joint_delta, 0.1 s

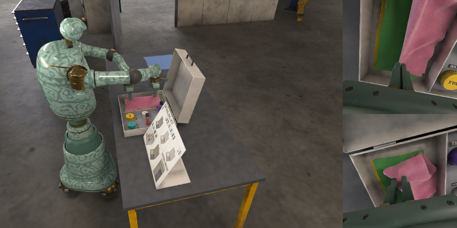R joints 93 12 -108 60 -109 85 -147, 579 -97 85, -1 0 -100, -18 -98 0, 11. L joints 78 2 -91 90 105 -108 113, 394 -66 85, 0 0 -100, -18 -98 0, 2. Torso joints 334. Base. Camera -7 -1611 1160, 34 71 -61, 91 -42 1

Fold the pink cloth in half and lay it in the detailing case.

R477460500446500488494496 L480530496513473515479498 B500500500
